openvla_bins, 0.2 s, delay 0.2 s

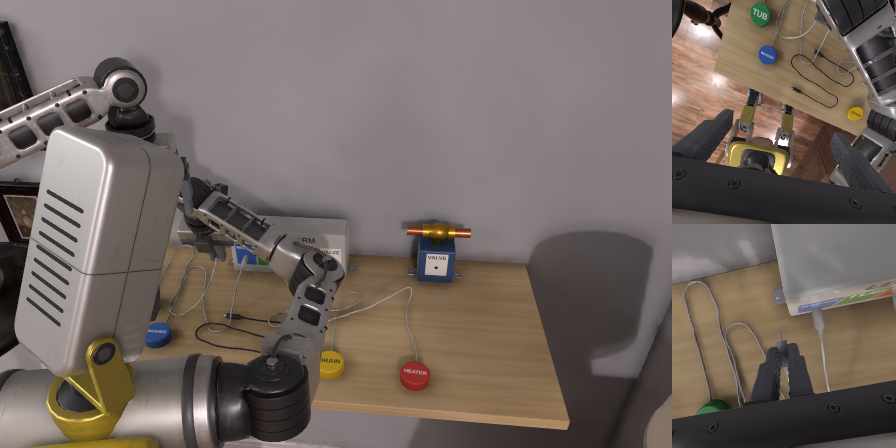R -264 70 1223, 5 59 81, 100 3 -8, 10. L -301 -25 887, 2 83 55, 99 -7 7, 110. Base. Camera 1698, -2 -83 -56

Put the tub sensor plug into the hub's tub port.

155 136 132 128 129 128 1 128 128 128 128 128 128 255 128 128 128
